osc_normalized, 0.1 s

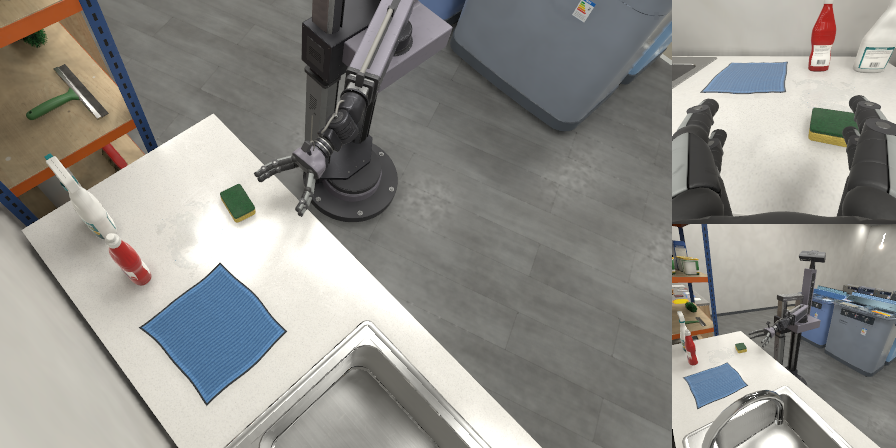R 299 -677 104, 9 -97 -24, -100 -9 0, 126, tips 19 -74 147, 18 74 147, -18 74 147, -18 -74 146. Camera 828 -1080 1235, -29 36 -89, 68 73 8

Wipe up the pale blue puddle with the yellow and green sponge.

done
